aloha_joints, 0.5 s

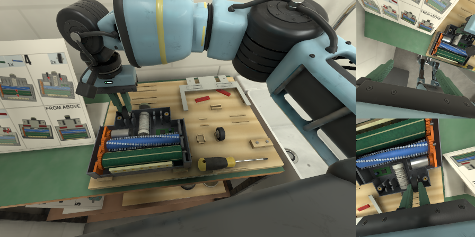R joints 131 -3 -94 72 -77 89 -100, 506 81 108, -1 0 -100, 10 100 0, 15. L joints 162 58 -89 115 128 -113 65, 357 278 311, 0 0 -100, 0 -100 0, 110. Torso joints 376. Base. Head -12 52. Camera 199 -16 411, 60 -13 -79, -21 -98 0
[2.822, 1.011, -1.549, 2.000, 2.236, -1.966, 1.131, 1.00, 2.289, -0.047, -1.641, 1.251, -1.342, 1.561, -1.753, 0.13, 0.376, 0.000, 0.000, 0.000, -0.210, 0.907]

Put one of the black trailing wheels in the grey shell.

[2.822, 1.011, -1.550, 2.000, 2.236, -1.966, 1.131, 1.00, 2.269, -0.032, -1.651, 1.280, -1.367, 1.525, -1.750, 0.06, 0.376, 0.000, 0.000, 0.000, -0.210, 0.907]
